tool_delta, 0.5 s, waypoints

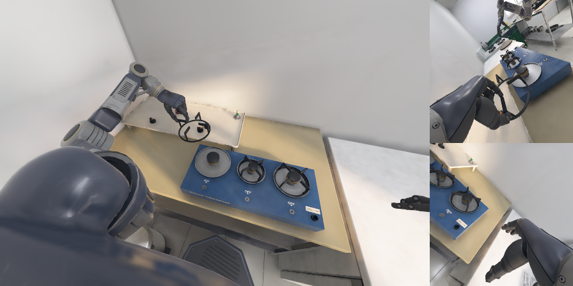R 466 385 54, 0 100 0, 14 0 99, 96, tips 15 -12 123, 21 106 124, 4 106 125, -13 107 122, -28 104 102. L -147 427 490, 25 96 -9, -91 27 32, 25, tips 15 -19 124, 16 -74 125, 6 -45 63, -10 -42 56, -22 -42 51. Base. Head 28 50. Camera 610, 0 77 64, 100 0 0

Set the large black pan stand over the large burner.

R500500500 L544395534506520563485t501481496i501519495m500500501r500501501l500500500 B500500500 E499500
